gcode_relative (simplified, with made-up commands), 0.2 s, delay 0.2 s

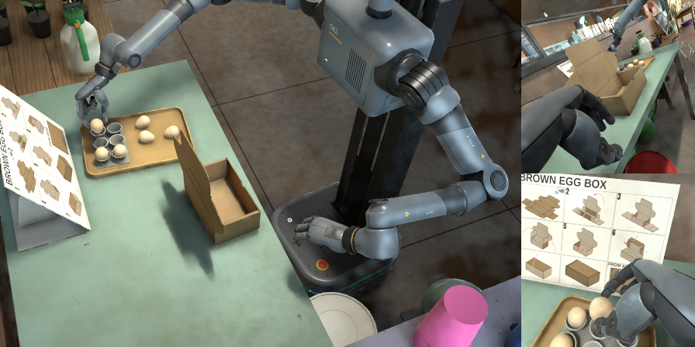R 756 -330 899, 8 51 -86, 96 -26 -6, 17, tips 17 23 124, 26 69 125, 6 45 63, -14 43 56. L 408 315 891, 6 -38 -92, -62 71 -33, 31, tips 17 -23 124, 26 -71 125, 6 -70 124, -15 -71 121. Base. Camera 962 914 2080, -35 -54 -76, -87 49 4

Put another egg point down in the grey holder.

T1 G91 G1 X0.2 Y-0.4 Z-27.7 A0.0 B0.0 C0.0 S1.9
T2 G91 G1 X0.0 Y0.0 Z0.0 A0.0 B0.0 C0.0 S30.8
